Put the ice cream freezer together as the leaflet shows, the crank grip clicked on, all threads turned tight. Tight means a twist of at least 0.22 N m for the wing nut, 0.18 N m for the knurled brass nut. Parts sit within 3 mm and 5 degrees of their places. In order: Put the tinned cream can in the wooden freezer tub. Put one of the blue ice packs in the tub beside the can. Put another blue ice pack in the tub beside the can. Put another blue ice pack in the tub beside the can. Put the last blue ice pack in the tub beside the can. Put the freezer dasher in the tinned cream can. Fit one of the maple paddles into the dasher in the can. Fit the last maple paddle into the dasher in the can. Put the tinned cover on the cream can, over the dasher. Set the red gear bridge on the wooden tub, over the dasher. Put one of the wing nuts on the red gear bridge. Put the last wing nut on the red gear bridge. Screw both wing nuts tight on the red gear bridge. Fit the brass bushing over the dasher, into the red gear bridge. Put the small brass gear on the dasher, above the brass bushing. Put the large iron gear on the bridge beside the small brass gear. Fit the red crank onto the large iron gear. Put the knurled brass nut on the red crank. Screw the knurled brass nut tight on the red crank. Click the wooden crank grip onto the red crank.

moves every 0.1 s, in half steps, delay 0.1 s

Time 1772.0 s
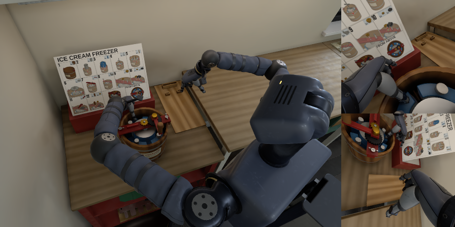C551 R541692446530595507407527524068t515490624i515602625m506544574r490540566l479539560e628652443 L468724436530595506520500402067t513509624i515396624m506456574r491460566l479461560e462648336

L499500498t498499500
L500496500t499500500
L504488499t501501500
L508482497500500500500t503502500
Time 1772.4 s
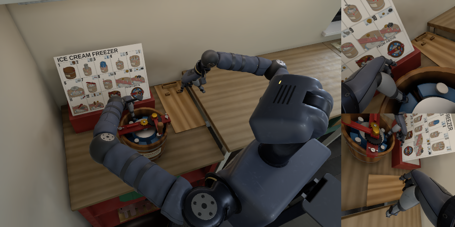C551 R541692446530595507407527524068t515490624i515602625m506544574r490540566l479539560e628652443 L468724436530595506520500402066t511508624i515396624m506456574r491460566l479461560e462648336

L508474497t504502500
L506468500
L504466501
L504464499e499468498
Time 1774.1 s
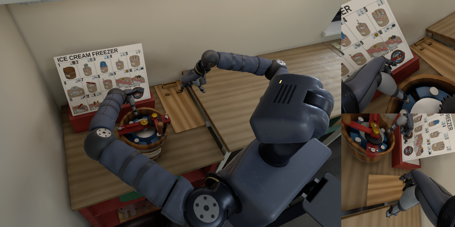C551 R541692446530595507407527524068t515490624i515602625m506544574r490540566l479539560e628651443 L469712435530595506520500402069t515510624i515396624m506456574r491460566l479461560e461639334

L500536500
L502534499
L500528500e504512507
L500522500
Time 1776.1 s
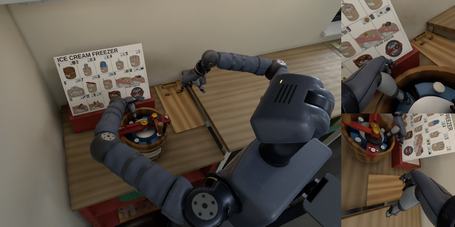C551 R541692446530595507407527524068t515490624i515602625m506544574r490540566l479539560e628651443 L469725435530595505520499402071t516512623i515396624m506456574r491460566l479461560e462647336

L499510498t498497501
L498512501
L498512501
L497510499t497496501
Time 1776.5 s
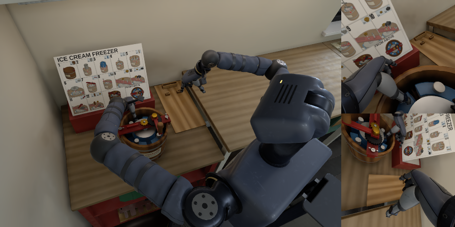C551 R541692446530595507407527524068t515490624i515602625m506544574r490540566l479539560e628651443 L469725435530595505520499402071t516512623i515396624m506456574r491460566l479461560e462648336

L497510499
L496510499t496495501
L496510499
L496508499t495494501
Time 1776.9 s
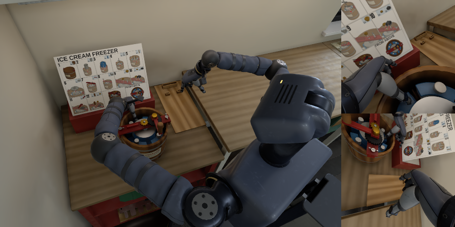C551 R541692445530595507407527524068t515490624i515602625m506544574r490540566l479539560e628651443 L469725435530595505520499402071t518513623i515396624m506456574r491460566l479461560e462648336

Lt494493501
Lt493493501
hold
Lt493493501
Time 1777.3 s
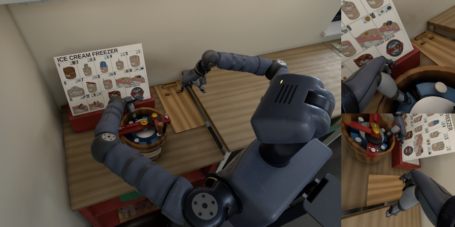C551 R541692445530595507407527524068t515490624i515602625m506544574r490540566l479539560e628651443 L468725435530595505520498402071t517512623i515396624m506456574r491460566l479461560e462648336

Lt493492501
hold
Lt494493501
Lt494494500
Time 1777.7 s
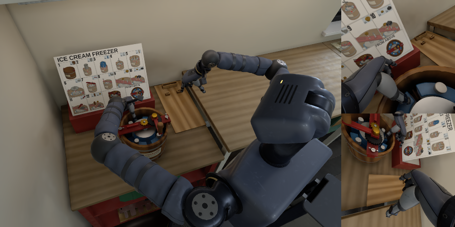C551 R541692445529595507407527524068t515490624i515602625m506544574r490540566l479539560e628651443 L468725435530595505520498402070t515511623i515396624m506456574r491460566l479461560e462648336

L498512501
hold
Lt494495500
hold
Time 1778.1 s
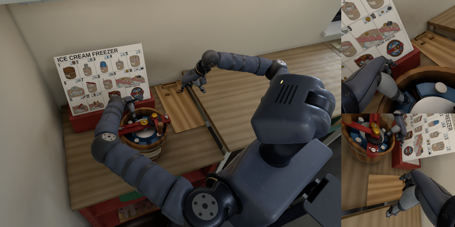C551 R541692445529595507407527524068t515490624i515602625m506544574r490540566l479539560e628651443 L468725435530595504520498402069t515510623i515396624m506456574r491460566l479461560e462648336

hold
hold
hold
Lt495495501
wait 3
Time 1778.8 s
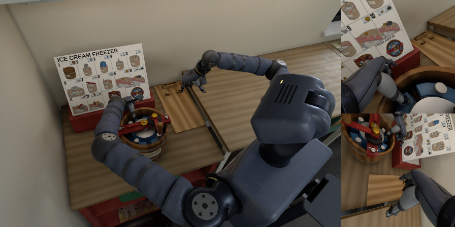C551 R541692445530595507407527524068t515490624i515602625m506544574r490540566l479539560e628651443 L468725436530595504520498402071t515512622i515396624m506456574r491460566l479461560e463648337

Lt495493501
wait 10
L497510499
hold
L498508501t496495500
hold
L500506500
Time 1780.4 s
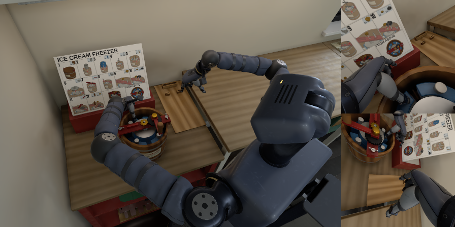C551 R541692445530595507407527524068t515490624i515602625m506544574r490540566l479539560e628651443 L468725435530595504520498402069t515510623i515396624m506456574r491460566l479461560e462648336

hold
L500506500
L500504500
L500504500t498497501
L500502500t499497501
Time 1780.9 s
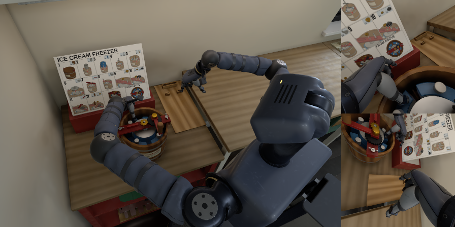C551 R541692445530595507407527524068t515490624i515602625m506544574r490540566l479539560e628651443 L468725435530595505520499402067t513509622i515396624m506456574r491460566l479461560e462648336

L500498500
L502492499t500497500
L504484499t501499500
L504474499t502503501
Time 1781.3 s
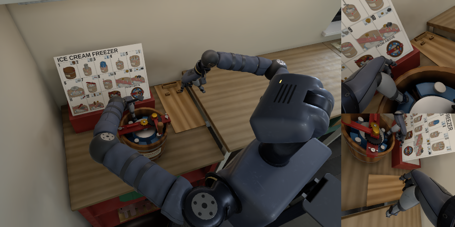C551 R541692446530595507407527524068t515490624i515602625m506544574r490540566l479539560e628651443 L469724435530595505520499402064t513506623i515396624m506456574r491460566l479461560e462646335

L502466499t502505501
L502464499
L502464499e499470496
L502464499
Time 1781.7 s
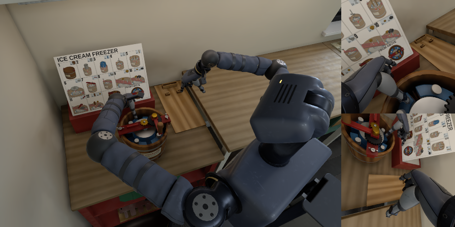C551 R541692446530595507407527524068t515490624i515602625m506544574r490540566l479539560e628651443 L469717435530595506520500402069t514511624i515396624m506456574r491460566l479461560e461642334

L502464499
L500466500
L498468501
L500482500
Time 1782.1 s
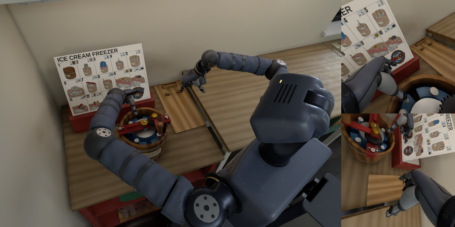C551 R541692446530595507407527524068t515490624i515602625m506544574r490540566l479539560e628651443 L469710435530595506520500402069t515511623i515396624m506456574r491460566l479461560e461637333

hold
hold
L499500498
R496500499 L499496498
R476500491500494500500 L497480497
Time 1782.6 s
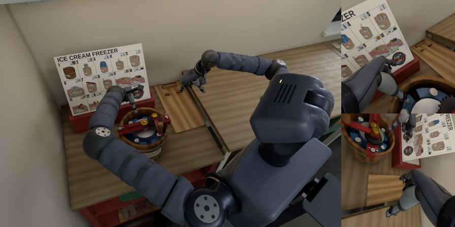C551 R541692446530595507407527524068t515490624i515602625m506544574r490540566l479539560e628651443 L469707435530595506520500402069t515511623i515396624m506456574r491460566l479461560e460636333

R450500483500486500500 L493462492
R428502476500480500500 L479454482499500503500
R417502473500478500500 L467456471499500504500e490466470
R415502472502478499500 L456468462498498507500
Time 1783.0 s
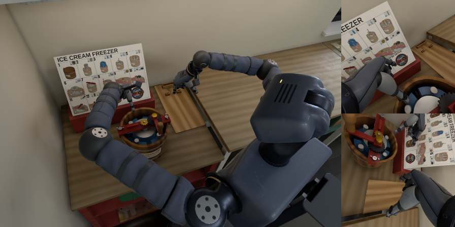C551 R529692442529595510405528513068t515490624i515602625m506544574r490540566l479539560e618652444 L466700432529596505520500402069t515510623i515396624m506456574r491460566l479461560e459632330

R416504471502478499500 L449480456497498509500
R421508472500484500500 L446488453498498511500
R426512474501490502500 L447490455498498511500
R437514477 L456490462497498509500e492484471
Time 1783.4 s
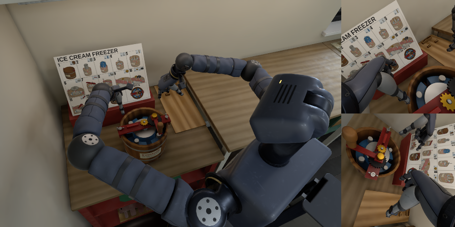C551 R509694436528595514404528500068t515490624i515602625m506544574r490540566l479539560e597653441 L454695422521598504522500402069t515510623i515396624m506456574r491460566l479461560e455627319

R454516482500498500500 L467492471498500507500
R475510489 L485496486499500504500
L496498495
hold
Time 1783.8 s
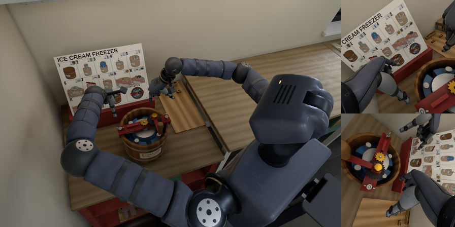C551 R502696433528595514404528499068t515490624i515602625m506544574r490540566l479539560e590654439 L449694418517598504522500402069t515510623i515396624m506456574r491460566l479461560e455625316

hold
hold
hold
R522498508500504500500e524494509 L512496498500516500500
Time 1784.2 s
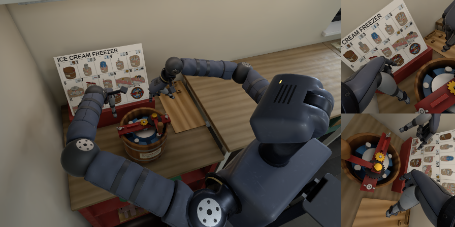C551 R503696433528595514404528499068t515490624i515602625m506544574r490540566l479539560e590654439 L449694418517598504522500402069t515510623i515396624m506456574r491460566l479461560e455625316

R546496516501510502500e546490516 L527490497498530501500
R569492523501514502500e568496519 L534488495499536503500
R583490527498516501500 L537486496499538503500
R586490530498516501500 L534488495498538501500
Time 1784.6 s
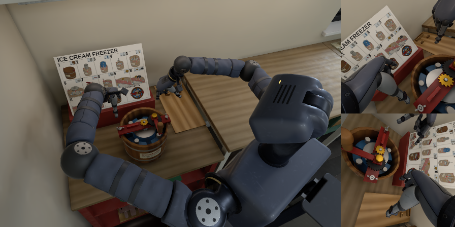C551 R513695437528595513404527506068t515490624i515602625m506544574r490540566l479539560e599653442 L454692417516599499501499400069t515510623i515396624m506456574r491460566l479461560e454627316

R585490528500516500500 L532488494498538501500
R585492526499518498500 L530488494498538501500
R581492528499516498500 L532488495498538501500e506504517
R569492523499512498500 L534488495499538503500
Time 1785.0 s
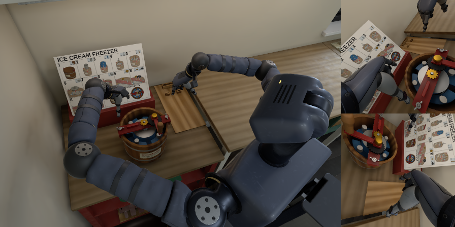C551 R532693443529595509405527518068t515490624i515602625m506544574r490540566l479539560e617653444 L461690416514599494473498404069t515510623i515396624m506456574r491460566l479461560e454631318

R550494517500510500500 L533488493499538503500
R526498508500506500500 L533492493498538501500
L532492494498536501500
L532492494498536501500
